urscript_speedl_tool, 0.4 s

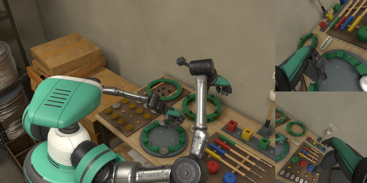R 240 690 856, 0 100 0, 73 0 68, 96, tips 15 -12 123, 21 106 124, 4 106 125, -13 107 122, -28 104 102. L 123 1043 1071, 0 100 1, -92 0 -38, 23, tips 16 -21 106, 16 -73 108, 6 -43 69, -10 -42 61, -21 -41 55. Base. Camera 1107, -4 60 80, 100 6 0

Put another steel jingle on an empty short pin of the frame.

speedl(in_tool([0.000, 0.000, 0.000, 0.00, 0.00, 0.00]), a=5) # right
rq_move(0) # right
set_thumb([0.000, 0.000, 0.000]) # right
set_index([0.000, 0.000, 0.000]) # right
set_middle([0.000, 0.000, 0.000]) # right
set_ring([0.000, 0.000, 0.000]) # right
set_little([0.000, 0.000, 0.000]) # right
speedl(in_tool([0.091, -0.057, 0.023, 0.00, 0.00, 0.00]), a=5) # left
rq_move(205) # left
set_thumb([0.000, 0.000, 0.000]) # left
set_index([0.000, 0.000, 0.000]) # left
set_middle([0.000, 0.000, 0.000]) # left
set_ring([0.000, 0.000, 0.000]) # left
set_little([0.000, 0.000, 0.000]) # left
set_base([0.000, 0.000, 0.000])
